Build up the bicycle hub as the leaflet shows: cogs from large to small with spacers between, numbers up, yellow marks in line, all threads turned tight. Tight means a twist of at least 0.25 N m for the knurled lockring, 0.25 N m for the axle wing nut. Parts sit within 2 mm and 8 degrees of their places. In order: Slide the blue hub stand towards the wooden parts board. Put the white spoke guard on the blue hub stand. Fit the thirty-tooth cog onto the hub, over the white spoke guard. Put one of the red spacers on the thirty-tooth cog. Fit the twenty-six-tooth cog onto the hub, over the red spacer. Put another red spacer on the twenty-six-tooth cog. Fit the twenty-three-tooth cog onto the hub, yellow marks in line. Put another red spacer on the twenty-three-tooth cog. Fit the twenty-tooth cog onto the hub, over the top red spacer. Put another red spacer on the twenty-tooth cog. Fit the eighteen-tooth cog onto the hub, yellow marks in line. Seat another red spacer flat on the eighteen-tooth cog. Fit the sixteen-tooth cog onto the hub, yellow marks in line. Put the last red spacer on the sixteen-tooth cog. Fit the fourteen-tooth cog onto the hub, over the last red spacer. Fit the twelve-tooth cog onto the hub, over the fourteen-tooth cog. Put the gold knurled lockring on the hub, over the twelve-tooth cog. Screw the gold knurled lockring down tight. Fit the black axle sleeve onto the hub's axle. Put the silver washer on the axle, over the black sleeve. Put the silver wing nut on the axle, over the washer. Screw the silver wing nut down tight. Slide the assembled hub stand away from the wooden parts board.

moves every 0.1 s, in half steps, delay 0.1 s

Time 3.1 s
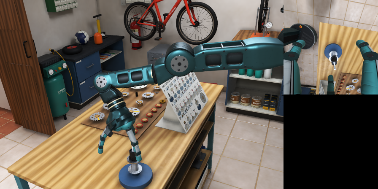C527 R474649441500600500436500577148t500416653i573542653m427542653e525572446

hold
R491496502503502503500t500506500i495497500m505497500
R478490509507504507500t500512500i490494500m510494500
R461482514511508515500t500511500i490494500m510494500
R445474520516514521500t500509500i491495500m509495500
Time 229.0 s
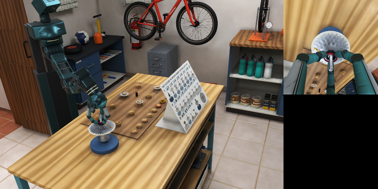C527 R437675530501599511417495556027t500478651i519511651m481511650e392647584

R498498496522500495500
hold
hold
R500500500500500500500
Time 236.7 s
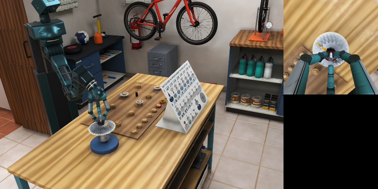C527 R436673533505597478404511527032t500482652i515509653m468518652e391663592

hold
hold
R500502500
hold
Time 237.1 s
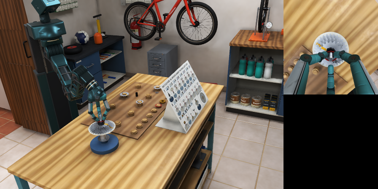C527 R436673533505598478404511527032t500482652i515509653m468518652e391663592

R500504500
hold
R500504500
Ri501500500
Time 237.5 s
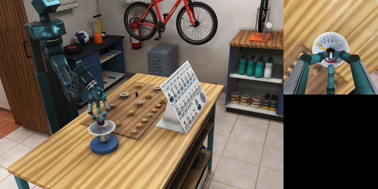C527 R436673533505597478404511527032t500482652i515509653m468518652e391663592

R500504500
hold
Ri502501500
Ri502501501
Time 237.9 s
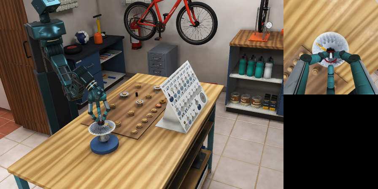C527 R436673533505597478404511527032t500482652i515509652m468518652e391663592

hold
Ri502501502
Ri502501503
R500504500i501501503
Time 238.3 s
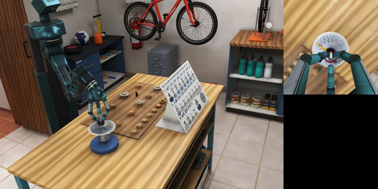C527 R436673533505597478404511527032t500482652i516509652m468518652e391663592

hold
Ri501501501
Ri501501500
Ri502501498
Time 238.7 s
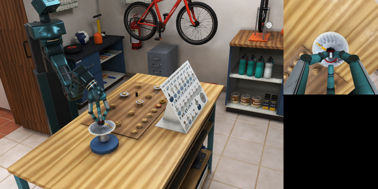C527 R436673533505597478404511527032t500482652i515509654m468518652e391663592

hold
Ri502501498
hold
Ri501501501
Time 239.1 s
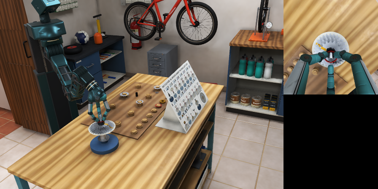C527 R436674533505597478404511527032t500482652i516509651m468518652e391663592

Ri499500502
Rt500500501i495497501
Ri493496501
hold
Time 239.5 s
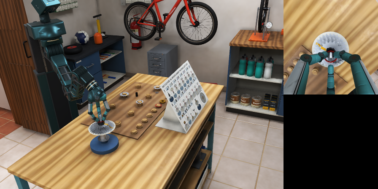C527 R436674533505597478404511527031t500482653i514508652m468518652e390663592

Ri500500501
Rt500499499i504503500
Ri507504500
Ri507504499
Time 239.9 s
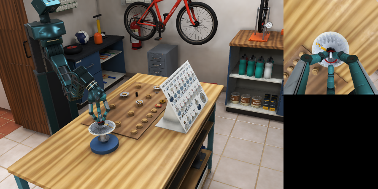C527 R436674533505598478404511527030t500482652i513507652m468518652e390663592

hold
Ri501500500
Ri498499501
Rt500500501
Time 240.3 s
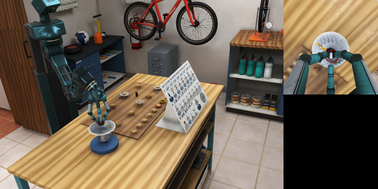C527 R436674533505598479404511527034t500482652i518510652m468518652e390664592

hold
hold
R501500497t500501500
hold
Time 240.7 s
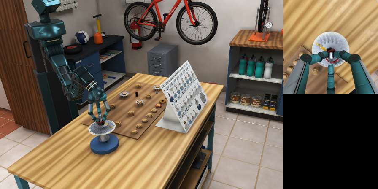C527 R436674533505598478404511527032t500482653i516509653m468518652e390663592

R502500495
hold
R501500497
R501502497t500499500
